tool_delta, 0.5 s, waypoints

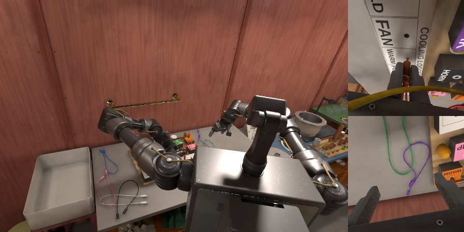R 344 760 1076, -17 92 36, -91 0 -42, 90. L 80 835 893, 51 85 13, -24 0 97, 11. Camera 922, 4 51 86, 100 -7 0

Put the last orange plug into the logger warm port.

R500499501500499499500 L510500516500500500489
